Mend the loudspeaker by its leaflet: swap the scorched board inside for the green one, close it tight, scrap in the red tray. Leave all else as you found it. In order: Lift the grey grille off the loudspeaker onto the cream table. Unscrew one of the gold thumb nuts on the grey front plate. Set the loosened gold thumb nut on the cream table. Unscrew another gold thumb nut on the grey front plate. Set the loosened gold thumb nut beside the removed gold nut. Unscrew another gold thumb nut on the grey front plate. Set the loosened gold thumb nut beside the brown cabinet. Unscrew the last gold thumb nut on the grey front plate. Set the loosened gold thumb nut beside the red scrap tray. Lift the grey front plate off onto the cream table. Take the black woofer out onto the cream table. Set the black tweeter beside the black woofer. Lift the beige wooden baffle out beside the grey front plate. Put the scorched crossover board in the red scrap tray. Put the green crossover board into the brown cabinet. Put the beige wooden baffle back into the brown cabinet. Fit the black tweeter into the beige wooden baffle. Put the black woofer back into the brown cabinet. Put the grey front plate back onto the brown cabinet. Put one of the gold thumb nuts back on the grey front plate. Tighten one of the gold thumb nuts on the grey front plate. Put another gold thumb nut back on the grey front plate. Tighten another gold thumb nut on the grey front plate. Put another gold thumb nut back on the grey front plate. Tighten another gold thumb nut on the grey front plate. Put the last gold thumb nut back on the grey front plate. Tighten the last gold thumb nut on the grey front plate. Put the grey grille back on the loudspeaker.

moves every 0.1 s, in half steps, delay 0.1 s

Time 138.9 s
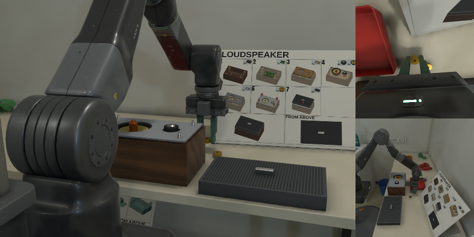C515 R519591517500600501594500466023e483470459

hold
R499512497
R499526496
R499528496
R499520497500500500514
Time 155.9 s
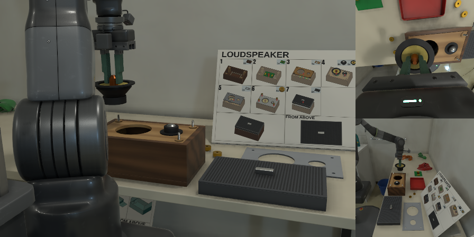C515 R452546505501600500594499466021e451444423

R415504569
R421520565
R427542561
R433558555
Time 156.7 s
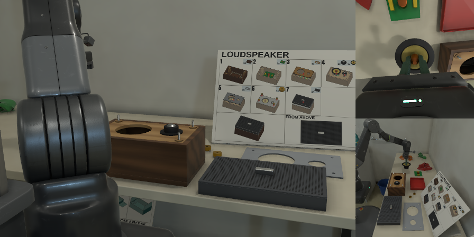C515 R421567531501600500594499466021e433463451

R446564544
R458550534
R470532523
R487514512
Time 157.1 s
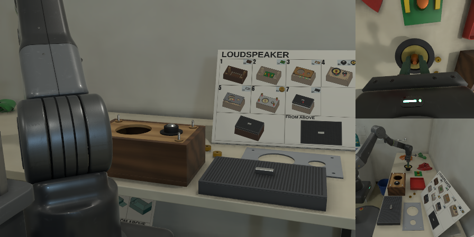C515 R411579539500600500594499466021e427473460

hold
hold
hold
hold
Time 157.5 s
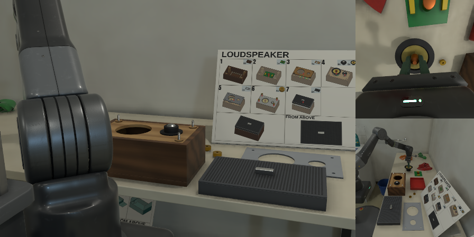C515 R410580539500600500594500466021e426474460

hold
hold
R503494497
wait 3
R501508498
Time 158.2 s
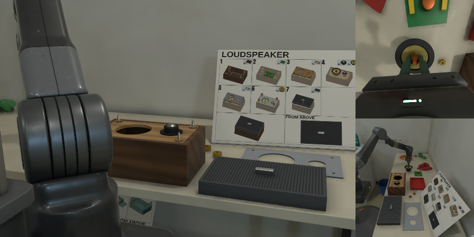C515 R411580539500600500594500466021e426474460

R501522498
R501524498
R501520496500500500517
hold
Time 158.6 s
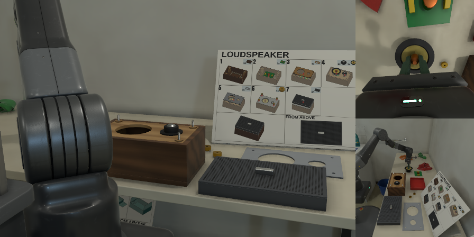C515 R411585539500600500594500466022e426477462

hold
R501498498
hold
hold
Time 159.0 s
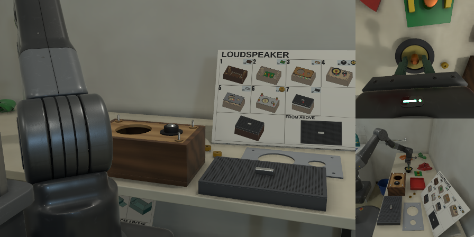C515 R411585539500600500594500466038e425477462

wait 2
R501474498
R504448495500500500516
R521432482
R544434467
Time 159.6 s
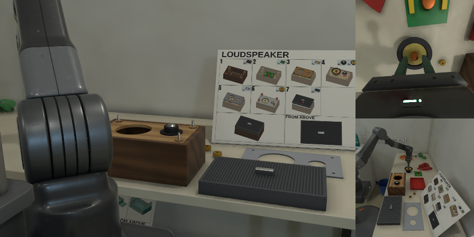C515 R412577538500600500594500466038e428472459

R568446454
R581462442
R586470438
R586470438
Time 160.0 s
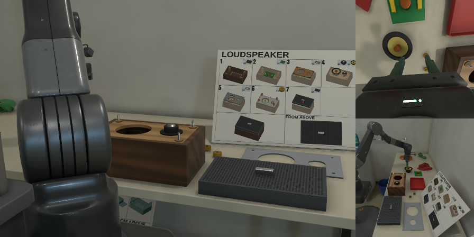C515 R430567525500600500594500466054e437460448

R586472438500500500500
R587476436
R589482436
R590490435
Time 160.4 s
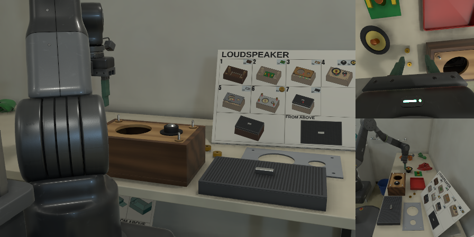C515 R447563514500600500594500466054e447451437

R590494435
R590496435
R589496436
R589496436
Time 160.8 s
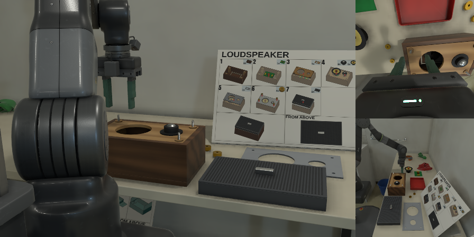C515 R468562498500600500594500466054e455446428

R589494436
R589496436
R586496438
R581496442
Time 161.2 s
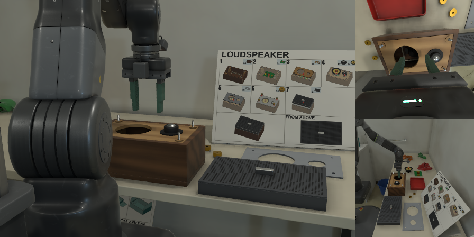C515 R485561487499600500594501466054e462443420

R563496455
R545498469
R523498485
hold
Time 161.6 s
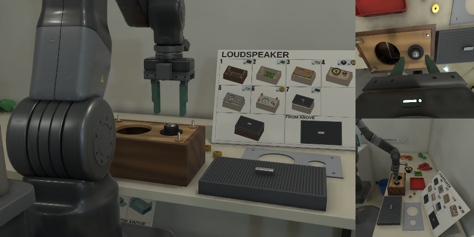C515 R495561480500600500594500466054e465442416

hold
R498500499
hold
hold
hold
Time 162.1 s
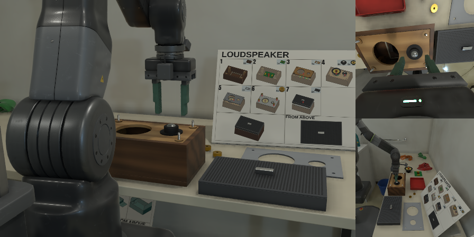C515 R495561480500600500594500466054e465442417

R498500499
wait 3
R500516500
R500530500
R498538499
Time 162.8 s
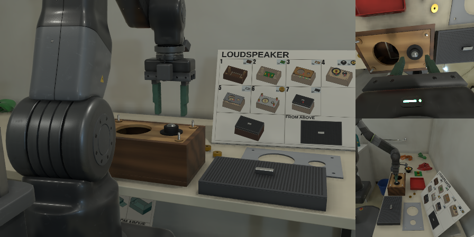C515 R495564480500600500594500466054e465443419

R499534497
R499528497
R501520498
hold
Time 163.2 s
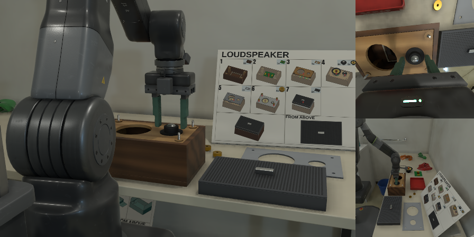C515 R495570480500600500594500466054e466444424

hold
hold
R500500500500500500460
R500500500500500500460
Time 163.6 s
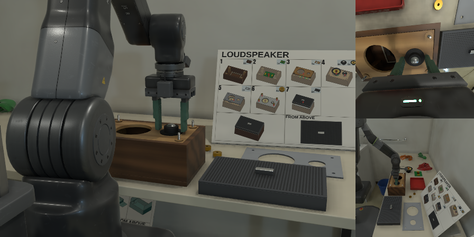C515 R495571480500600500594500466054e466444424

R499500497500500500460
R499498497500500500460
R499498497500500500465
hold
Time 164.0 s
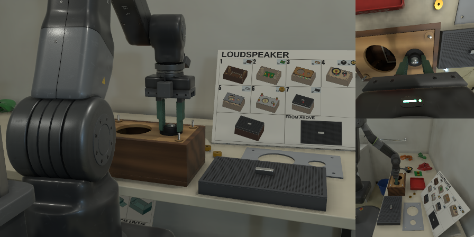C515 R495571480500600500594500466034e466444424

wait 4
R500478500
R500452500
R498424499
R492412504
R466434528
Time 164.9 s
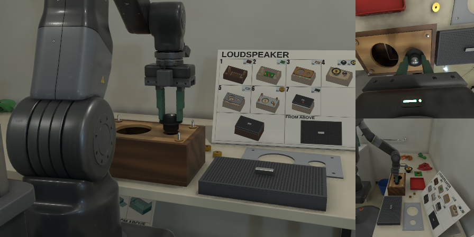C515 R494560480500600500594500466034e464441414

R439470552
R422494568
R419500571
R420500569
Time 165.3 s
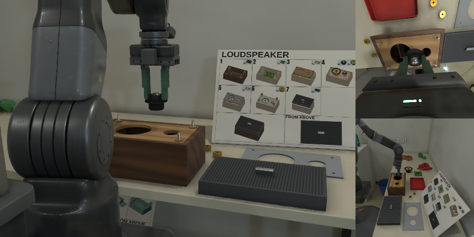C515 R481554492501600499594499466034e460443420

R420502569
R420502569
R420502569
R420502569
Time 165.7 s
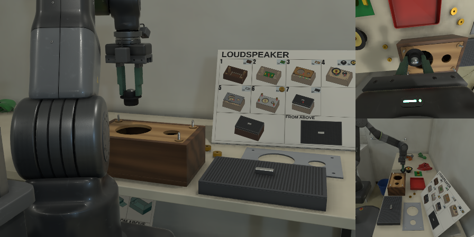C515 R462554509500600499594499466034e453447431

R421506567
R429522561
R439546552
R455572537
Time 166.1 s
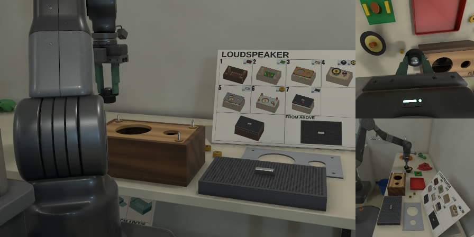C515 R446560522500600499594499466034e446454443

R468590525
R478594520
R479588516
R484568514
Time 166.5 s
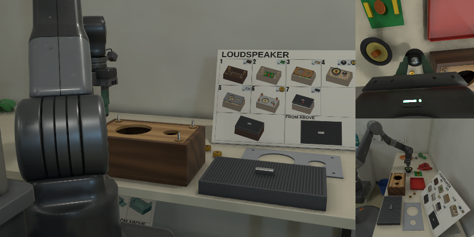C515 R440579528500600499594500466034e441464455

R489546507
R495520502
R500504500
hold
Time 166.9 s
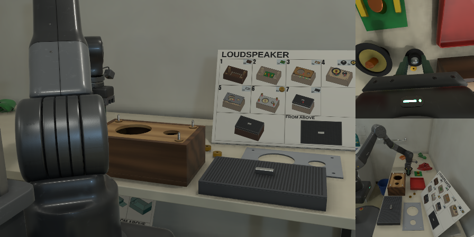C515 R439586529500600500594500466034e440467458

hold
hold
hold
R501496496
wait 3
R503512499
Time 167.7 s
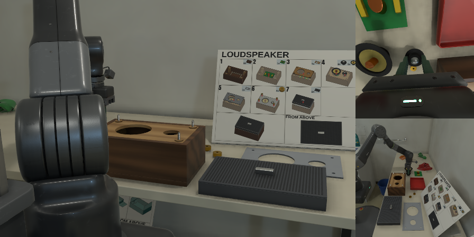C515 R439586529500600500594500466034e440467458

R503526497
R501528496
R501518498502500501517
R501508498
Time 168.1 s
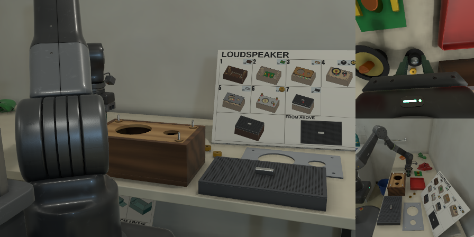C515 R439591529500600500594500466034e439470460

hold
hold
hold
hold
R501476498
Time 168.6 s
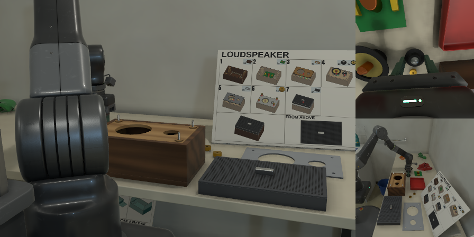C515 R439591529500600500594500466051e439470461

R501450496
R508424490
R516412485
R526406475
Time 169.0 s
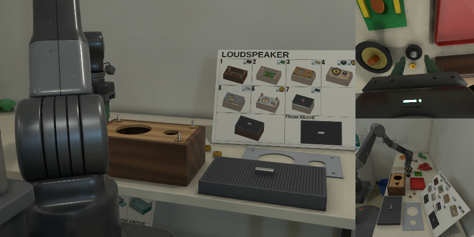C515 R440577528500600501594500466051e442463453

R534410465
R550432450
R564458436
R572480430
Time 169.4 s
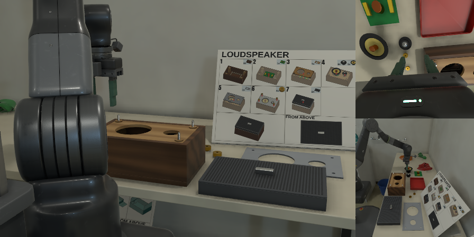C515 R452563516500600501594501466051e448453440

R573490427
R574494425
R576494425
R576494425
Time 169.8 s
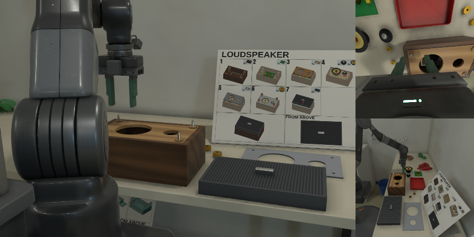C515 R468561500499600501594501466051e455446429

R573494427
R570494430
R566496435
R551496448
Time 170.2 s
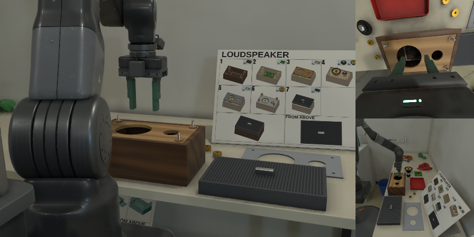C515 R481561487499600501594501466051e461442419

R534496465
R517498483
hold
hold
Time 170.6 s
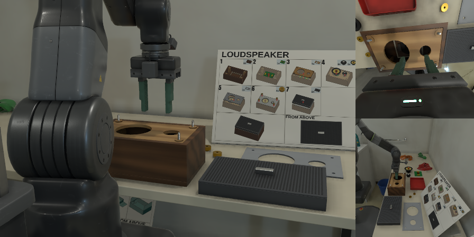C515 R486560483500600500594501466051e462441417

hold
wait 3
R500500500
hold
hold
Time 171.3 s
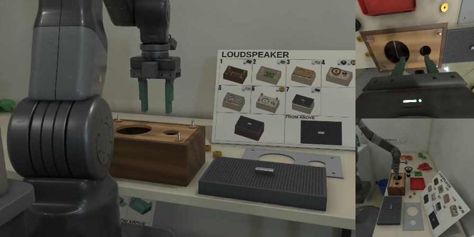C515 R486561483500600500594500466051e462442417

hold
R499518497
R499540497
R501552498
R500552500
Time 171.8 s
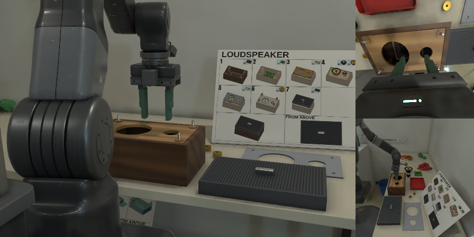C515 R486569483500600500594500466051e463443422

R499542497
R499526497
R501510498
R501504498
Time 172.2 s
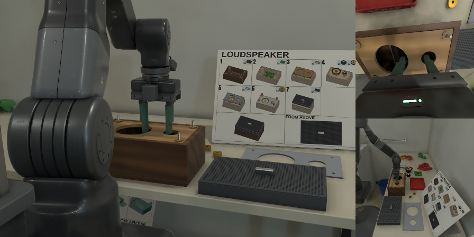C515 R486574483500600500594500466051e463445427

hold
R501498498500500500460
R501498498500500500460
R498498499500500500460
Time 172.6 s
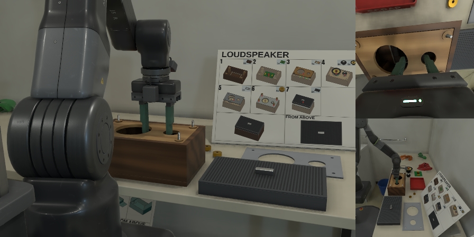C515 R486574483500600500594500466036e463445427

R498500499500500500463
hold
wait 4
R501484498
R501468498
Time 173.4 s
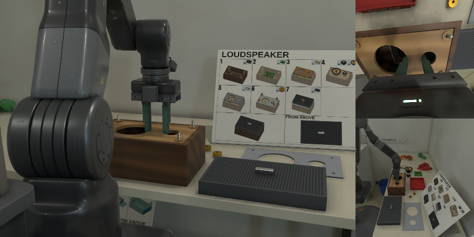C515 R486573483500600500594500466036e463445426

R501454498
R506448500
R535454502
R567464503
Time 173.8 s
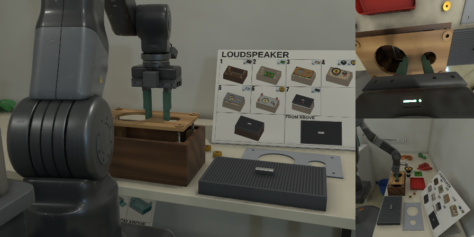C515 R489564483500600500594500467036e463443420

R592480505
R604494506
R608502507
R608502507
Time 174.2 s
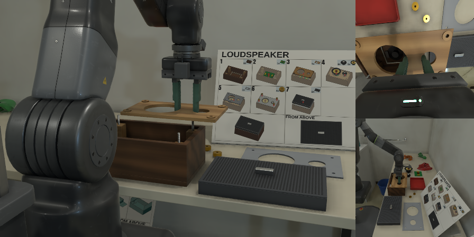C515 R513562485499600500594501466036e472445424

R609500505
R609500505
R608502507
R606502506
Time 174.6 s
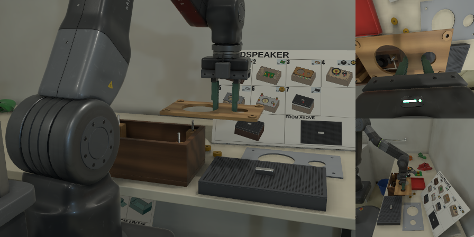C515 R534562486499600500594501466036e484450430

R606500506
R604504506
R598524506
R588546504
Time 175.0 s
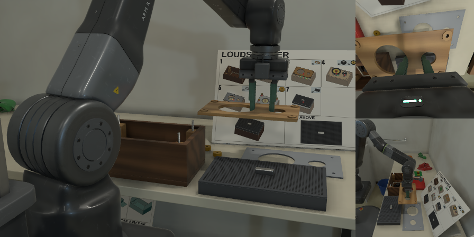C515 R556565488499600500594501466036e497458436

R575568504
R564578504
R560582505
R554576503
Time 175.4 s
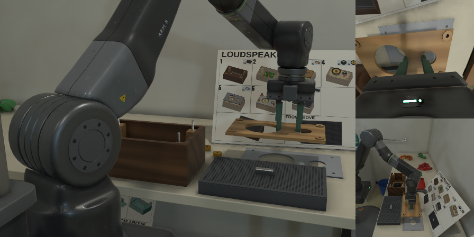C515 R572581489499600500594501466036e510470443

R542560502
R527540501
R513518500
hold
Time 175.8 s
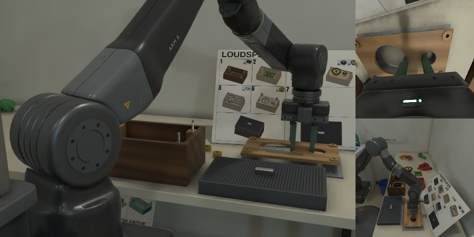C515 R579591489500600500594500466036e516478447

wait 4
R496496499
hold
R496496501
hold
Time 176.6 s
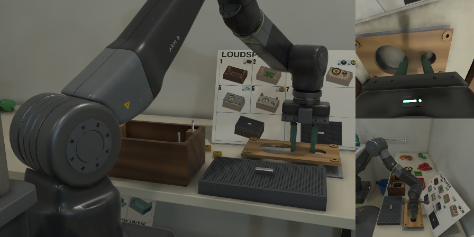C515 R578590489500600500594500466036e516478447

hold
hold
R499512497
R499526497
R498528499
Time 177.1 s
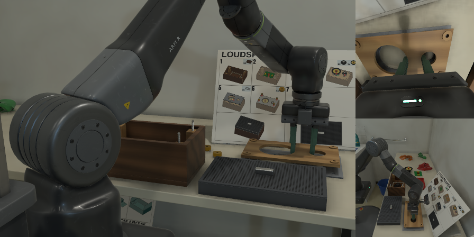C515 R578594489500600500594500466036e517479447

R498518499500500500514
R496508499500500500512
hold
hold
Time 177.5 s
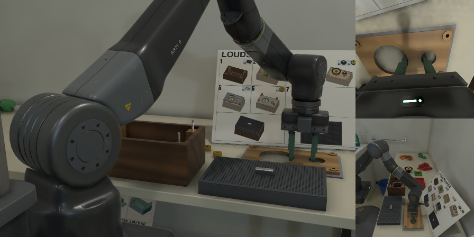C515 R578596489500600500594500466048e518480448

hold
hold
R498474499
R492450499
R467436499501500498503
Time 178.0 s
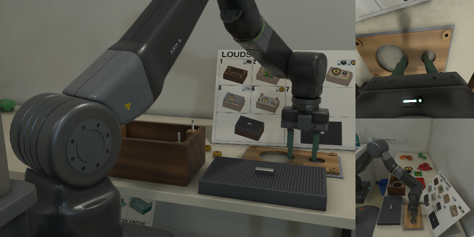C515 R577590489500600500594500466048e516478447

R436438496
R415442495
R407448494
R402452494499500502503
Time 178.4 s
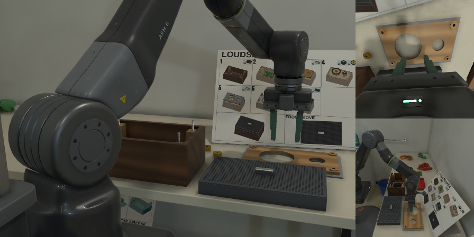C515 R559578489500600500594500466051e504465442

R401454496499500502496
R401454496
R402452494
R402454494500500500506
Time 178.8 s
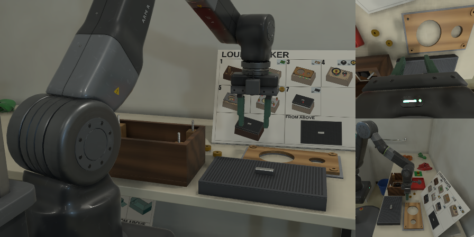C515 R538568488500600500594500466047e489454435

R400458494
R398468495
R395482496
R393492495
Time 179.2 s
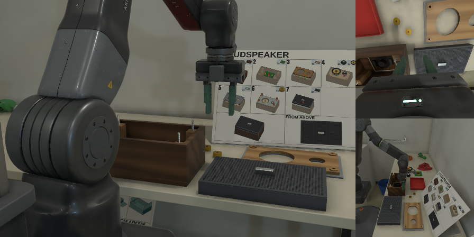C515 R516563487501600500594499466047e476447428

R392496493
R392498493
R394500494
R398504495
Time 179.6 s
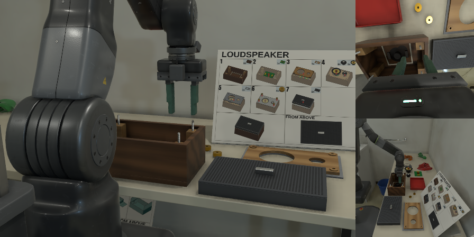C515 R493563486501600500594499466047e466444422

R404508495
R425508496
R450506497
R475504497
